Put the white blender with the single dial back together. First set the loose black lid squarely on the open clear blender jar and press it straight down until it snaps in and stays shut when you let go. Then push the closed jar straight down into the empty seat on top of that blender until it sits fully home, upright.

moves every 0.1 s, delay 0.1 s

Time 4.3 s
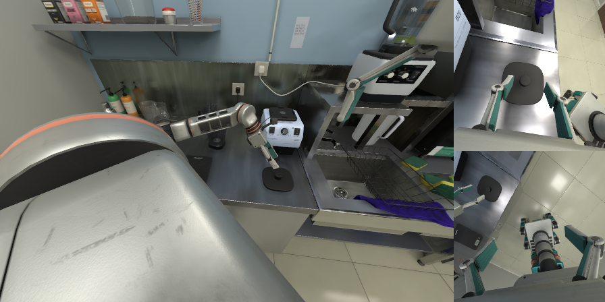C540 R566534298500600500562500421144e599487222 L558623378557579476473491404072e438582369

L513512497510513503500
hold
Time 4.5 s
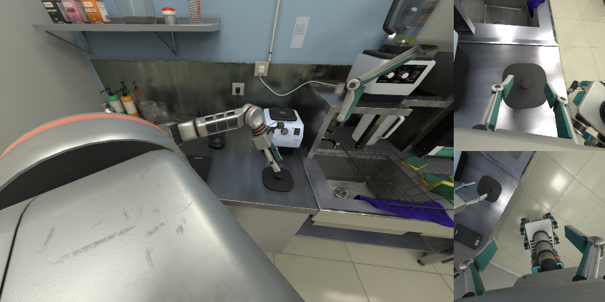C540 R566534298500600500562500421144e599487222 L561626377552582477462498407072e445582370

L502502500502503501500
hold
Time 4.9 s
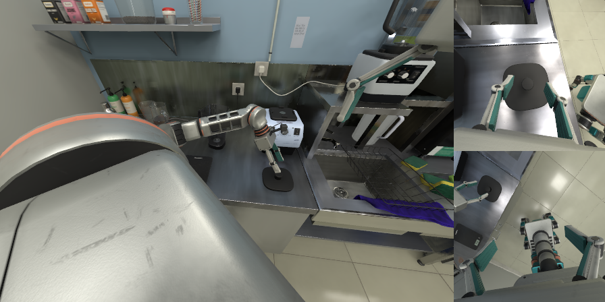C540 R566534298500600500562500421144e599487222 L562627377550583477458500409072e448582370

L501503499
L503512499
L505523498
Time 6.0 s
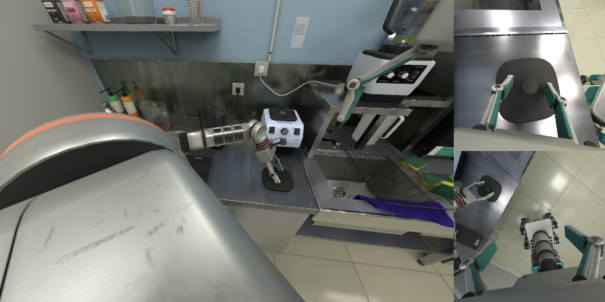C540 R566534298500600500562500421144e599487222 L565645376550583477458500409072e451589367

L499500500500500500460
L500499500500500500460
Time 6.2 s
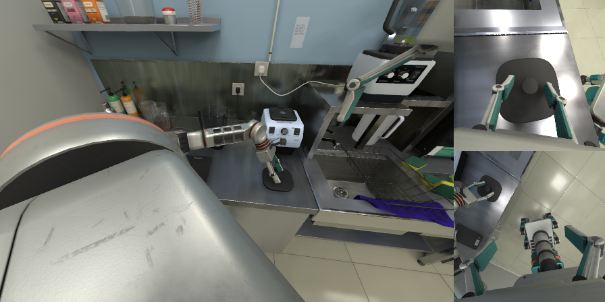C540 R566534298500600500562500421144e599487222 L565645376550583477458500409061e451589367

L500500500500500500460
L500500500500500500490
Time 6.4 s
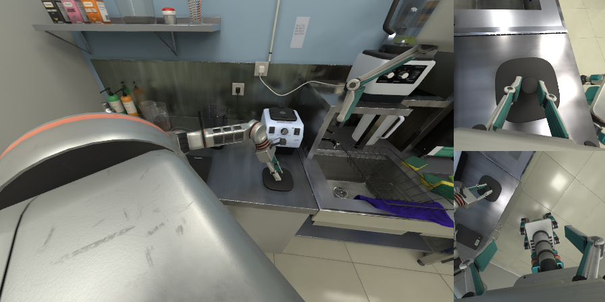C540 R566534298500600500562500421144e599487222 L565645376550583477458500409036e451589367

L500500500500500500490
L500500500500500500490
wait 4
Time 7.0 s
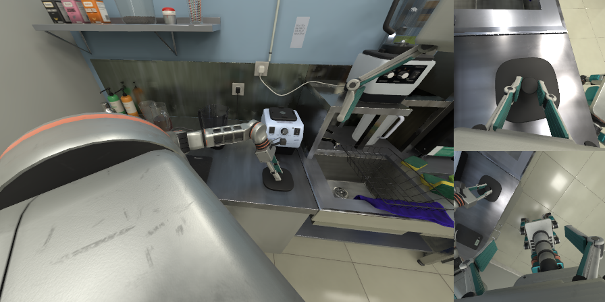C540 R566534298500600500562500421144e599487222 L565645376550583477458500409036e451589367

L500485500500499500500e498498501
L499470500500497500500
L498451502500493500500
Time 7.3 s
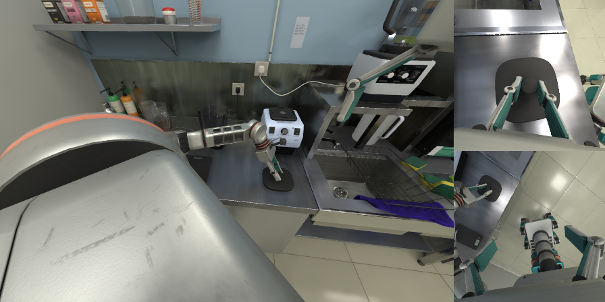C540 R566534298500600500562500421144e599487222 L565644376550583477458500409036e451589367

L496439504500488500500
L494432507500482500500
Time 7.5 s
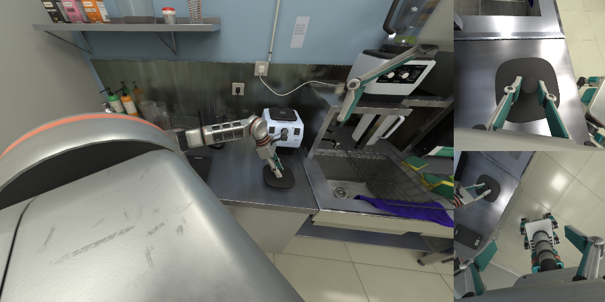C540 R566534298500600500562500421144e599487222 L565637376551583478461500408036e450587368

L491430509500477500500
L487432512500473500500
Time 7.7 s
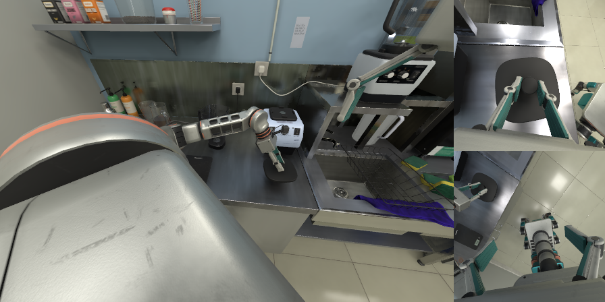C540 R566534298500600500562500421144e599487222 L564626377553583483470500405036e448583370

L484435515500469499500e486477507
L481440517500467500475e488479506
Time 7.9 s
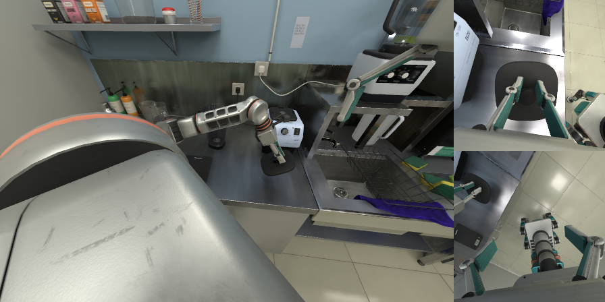C540 R566534298500600500562500421144e599487222 L562614379555583492484500401026e445578372

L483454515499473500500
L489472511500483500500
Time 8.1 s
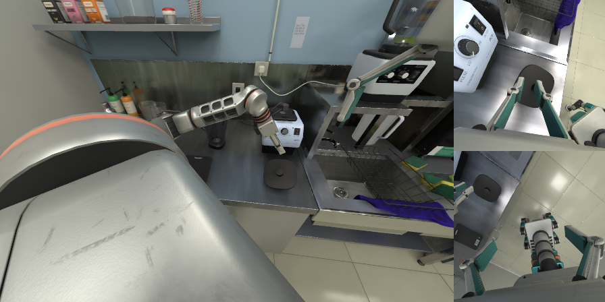C540 R566533298500600500562500421144e599487222 L558601382555583505508501400026e442573373

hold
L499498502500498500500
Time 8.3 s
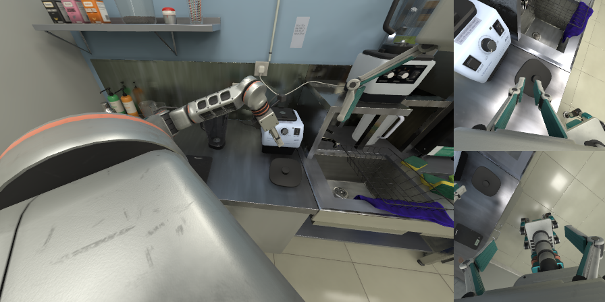C540 R566533298500600500562500421144e599487222 L557597384555583509516500401012e442572373

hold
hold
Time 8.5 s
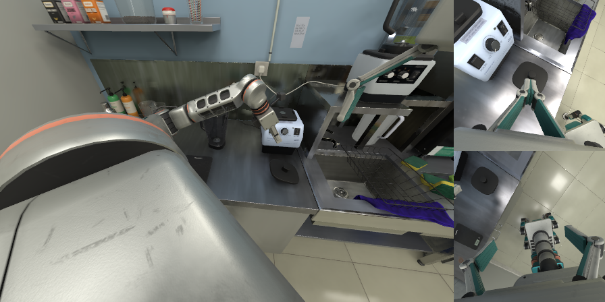C540 R566534298500600500562500421144e599487222 L556597384555583510518500402000e442572373

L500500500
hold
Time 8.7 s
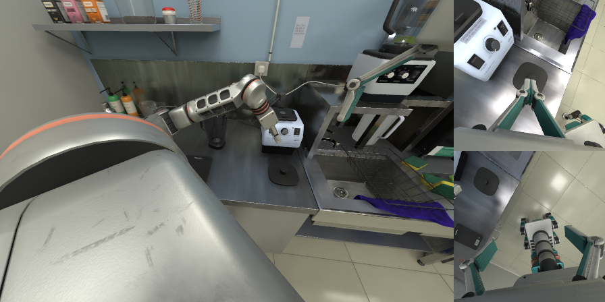C540 R566534298500600500562500421144e599487222 L556597384555583510518500402000e442572373

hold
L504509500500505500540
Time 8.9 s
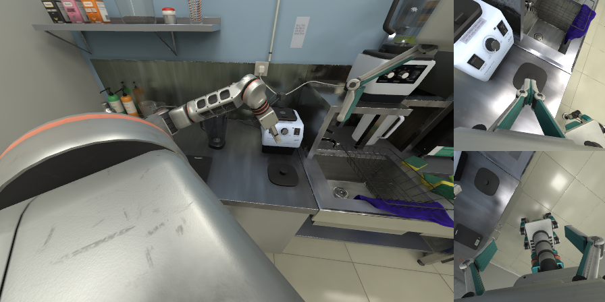C540 R566534298500600500562500421144e599487222 L556597384555583510518500402000e442572373

L509518499500511500540
L515531499500519500540
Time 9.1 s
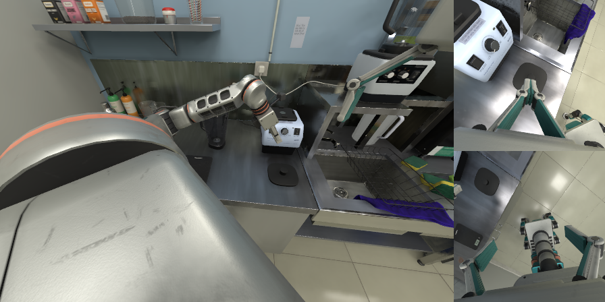C540 R566533298500600500562500421144e599487222 L557598385555583509515500401004e442572373

L519539499500524500540
L521544498500528500533
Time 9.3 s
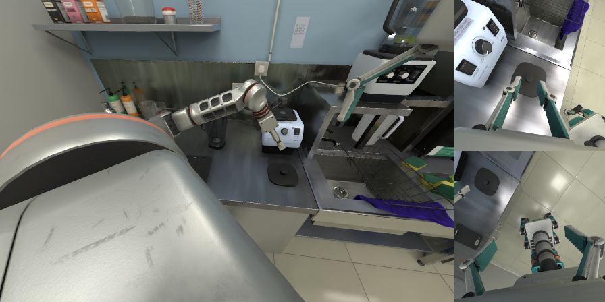C540 R566534298500600500562500421144e599487222 L559603384555583502504500400048e443574373

L521545498500529500500
L521545498500528499500
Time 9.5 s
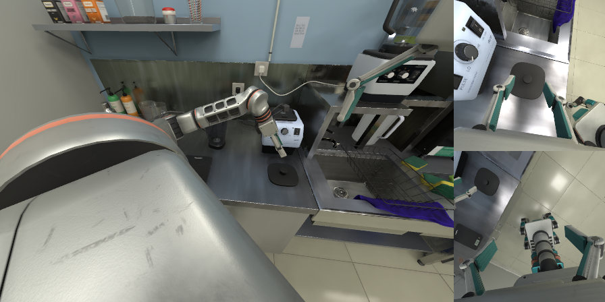C540 R566534298500600500562500421144e599487222 L563611384555583493487500401072e446576372

L520542499500527499500
L516535499501522499500
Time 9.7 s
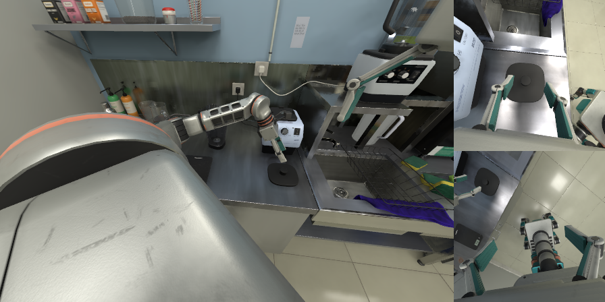C540 R566534298500600500562500421144e599486222 L566618384553583484471500404072e451579372

L512526499501517500500
L507516499
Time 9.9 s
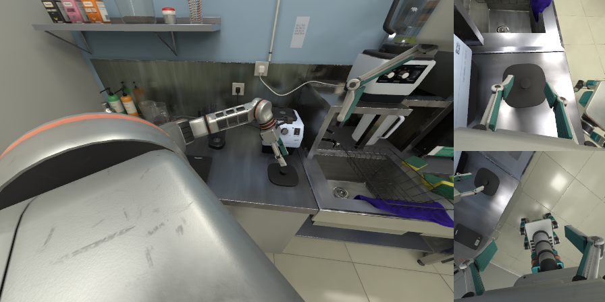C540 R566534298500600500562500421144e599486222 L569624383551583477459500409072e456580372

hold
L501502500500501500500
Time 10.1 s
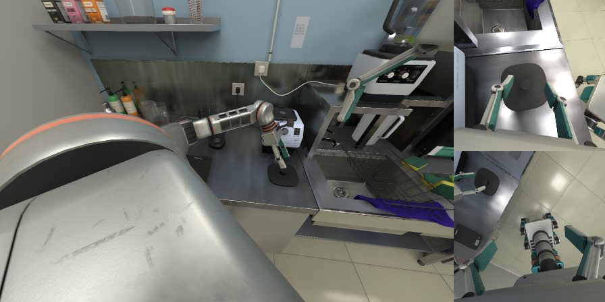C540 R566534298500600500562500421144e599486222 L570627383549583475454500411072e459581371

hold
hold
hold
